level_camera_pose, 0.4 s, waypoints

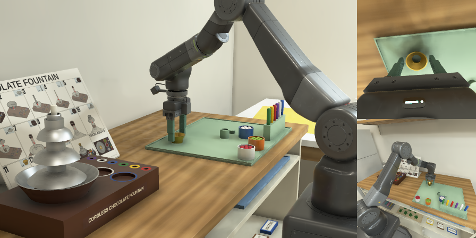R -4 423 1527, 0 100 0, 47 0 88, 69. Base. Camera 1296, 0 23 97, 100 0 0
R499606632500600500547500588069 B500500500

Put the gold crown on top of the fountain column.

R499606632500600499547500588043
